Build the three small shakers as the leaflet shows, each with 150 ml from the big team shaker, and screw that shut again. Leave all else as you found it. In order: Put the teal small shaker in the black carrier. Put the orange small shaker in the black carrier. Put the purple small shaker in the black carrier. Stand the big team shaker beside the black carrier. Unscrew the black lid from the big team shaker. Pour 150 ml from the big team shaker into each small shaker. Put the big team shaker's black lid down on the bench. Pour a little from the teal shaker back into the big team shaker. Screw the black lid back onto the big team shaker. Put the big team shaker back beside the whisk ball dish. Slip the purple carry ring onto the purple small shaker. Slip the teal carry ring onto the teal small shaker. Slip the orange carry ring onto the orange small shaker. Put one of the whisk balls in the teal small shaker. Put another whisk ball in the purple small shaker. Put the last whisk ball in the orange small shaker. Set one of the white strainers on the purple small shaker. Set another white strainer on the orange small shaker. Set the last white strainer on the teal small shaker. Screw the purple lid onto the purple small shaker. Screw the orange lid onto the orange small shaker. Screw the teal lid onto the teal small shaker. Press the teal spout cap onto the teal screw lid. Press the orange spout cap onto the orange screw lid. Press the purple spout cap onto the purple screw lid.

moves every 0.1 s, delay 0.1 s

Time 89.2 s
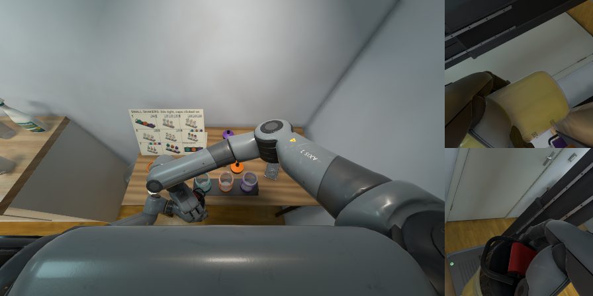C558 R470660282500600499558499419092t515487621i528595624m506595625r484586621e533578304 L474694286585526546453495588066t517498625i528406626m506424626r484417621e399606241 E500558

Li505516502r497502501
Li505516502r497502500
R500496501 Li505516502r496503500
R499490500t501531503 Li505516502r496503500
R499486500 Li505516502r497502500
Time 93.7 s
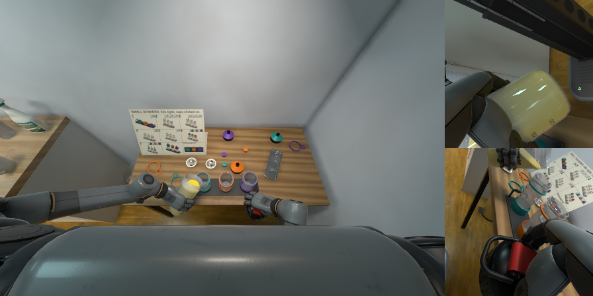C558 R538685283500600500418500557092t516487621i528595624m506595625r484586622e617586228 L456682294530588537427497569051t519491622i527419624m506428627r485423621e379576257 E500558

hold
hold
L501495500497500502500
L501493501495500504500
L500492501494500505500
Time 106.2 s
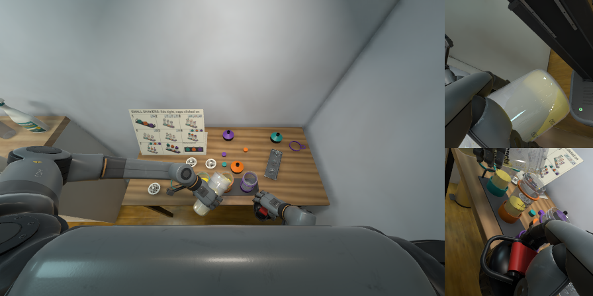C558 R547685283500600500439500579092t517487621i528595625m506595625r484586622e611587210 L485677292515597518428498569051t520491622i527419624m506428627r485423620e395578286 E500558

hold
hold
R503500500500504500500 L509497499
R506500500500508501500 L519494499499500501500
R508500499500511501500 L526493499
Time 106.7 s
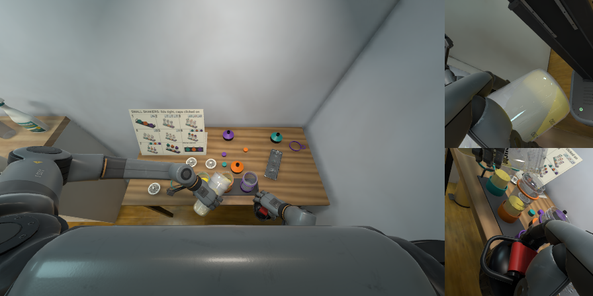C558 R548685283500600500441500581092t517487621i528595625m506595625r484586622e610587208 L486677292515597518428498569051t520491622i527419624m506428627r485423620e396578286 E500558

R509500499500513500500 L531493500498500502500
R510500499500515499500 L533495500498500502500
R510500499500515499500 L533497500498500501500
R510500499500514500500 L532500499498500501500
R509499499500513500500 L531501499498500501500
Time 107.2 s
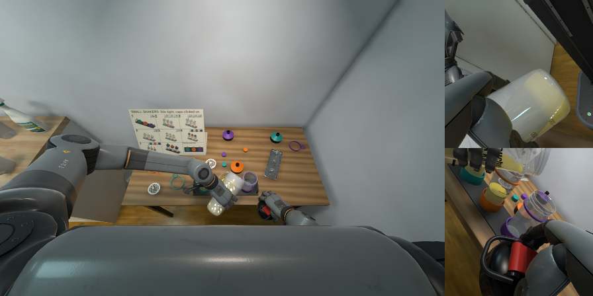C558 R552685283500600500463500593092t517487621i528595625m506595625r484586622e600589196 L502675292512598515428498569051t520491622i527419624m506428627r485423620e408581296 E500558

R507499500500511499500 L526502499499500501500
R505500500500508499500 L519501500
R503500499501505500500 L509500500
L502499500500500500500
hold
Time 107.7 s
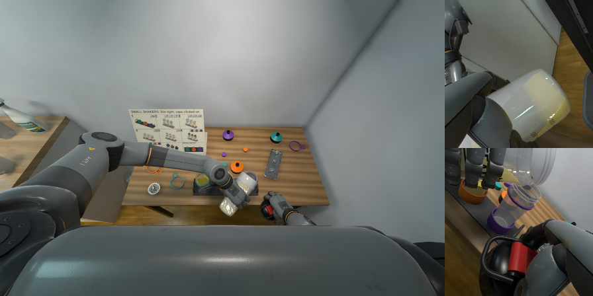C558 R556685283500600500480500598092t517487621i528595625m506595625r484586622e591591189 L514676291511599513428498569051t520491622i527419624m506428627r485423620e419584300 E500558

hold
hold
hold
hold
R500500500 L499496499497500502500
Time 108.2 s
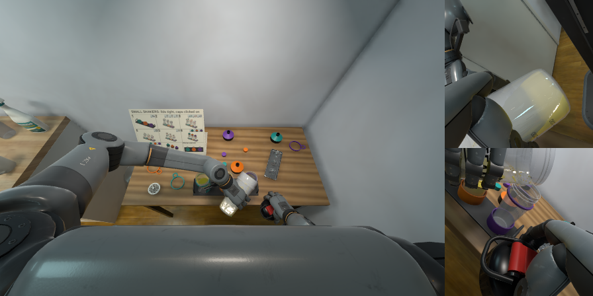C558 R556685283500600500480500598092t517487621i528595625m506595625r484586622e591591189 L515676291511598513428498569051t520491622i527419624m506428627r485423620e420584300 E500558

L499493499494500504500
L500492500494500505500
L501493500494500506500
L501493500494500506500
L500493500494500505500
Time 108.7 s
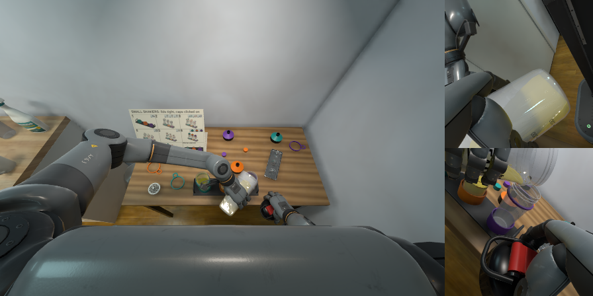C558 R556685283500600500480500598092t517487621i528595625m506595625r484586622e591591189 L514673291504600505428499569051t520491622i527419624m506428627r485423620e422582302 E500558

L500494499496500503500
hold
L499498500
L499498500499500500500
hold
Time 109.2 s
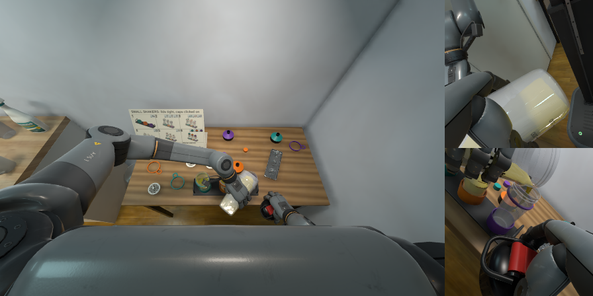C558 R556685283500600500480500598092t517487621i528595625m506595625r484586622e591591189 L514671291498600499428500570051t520491622i527419624m506428627r485423620e424581303 E500558

L500499500500500501500
L501499500500500501500
L500498500499500501500
L500498500
hold
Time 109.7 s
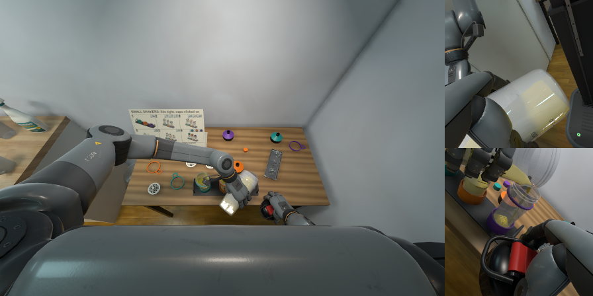C558 R556685283500600500480500598092t517487621i528595625m506595625r484586622e591591189 L514671290497600497428500570051t520491622i527419624m506428627r485423620e425581303 E500558

L500498500
L500498500499500501500
hold
L500498500
L500498500499500500500
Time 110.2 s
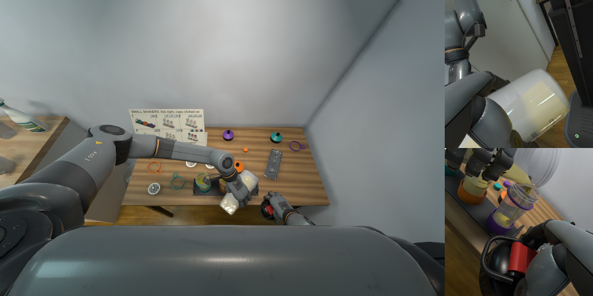C558 R556685283500600500480500598092t517487621i528595625m506595625r484586622e591591189 L514670291496600496428500570051t520491622i527419624m506428627r485423620e425581304 E500558

hold
L500499499
hold
hold
hold
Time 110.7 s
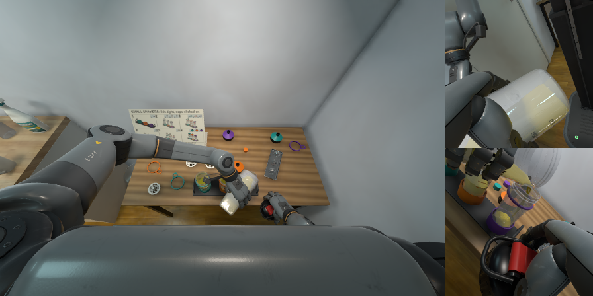C558 R556685283500600500480500598092t517487621i528595625m506595625r484586622e591591189 L514670290496600495428501570051t520491622i527419624m506428627r485423620e425581304 E500558

hold
hold
L500498500499500501500
L500497500498500502500
hold
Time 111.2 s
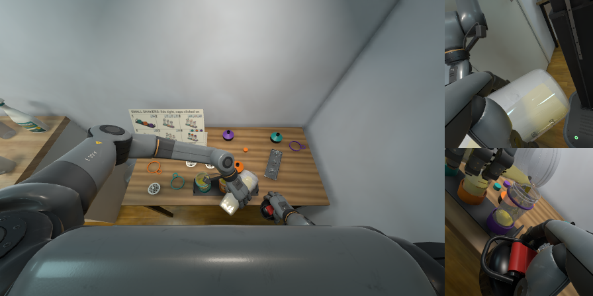C558 R556685283500600500480500598092t517487621i528595625m506595625r484586622e591591189 L514670290495600494428500570051t520491622i527419624m506428627r485423620e426581304 E500558

hold
L500499500
hold
hold
hold
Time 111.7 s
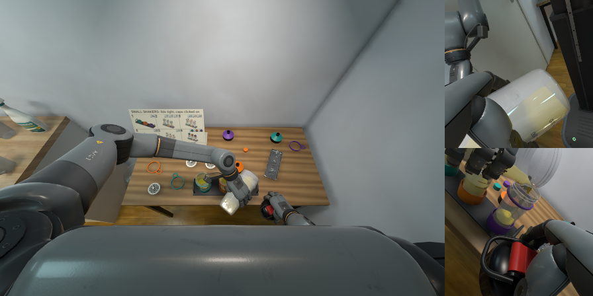C558 R556685283500600500480500598092t517487621i528595625m506595625r484586622e591591189 L514669290494600493428500570051t520491622i527419624m506428627r485423620e426581304 E500558

L500498500499500501500
L500497501498500502500
L501497501498500502500
hold
hold
